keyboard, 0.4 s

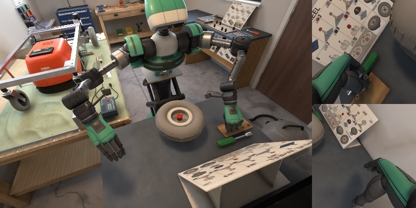R -202 496 304, 0 100 0, 74 0 -68, 95, tips 15 -8 124, 21 102 126, 4 102 125, -12 103 122, -27 100 104. L 328 641 460, 13 99 -6, 5 5 100, 2, tips 15 -34 124, 16 -58 126, 7 -44 69, -10 -41 61, -21 -40 55. Base. Camera 690, -5 69 73, 100 7 0

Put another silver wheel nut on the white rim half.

L> a42 r60 w7 e5 x2
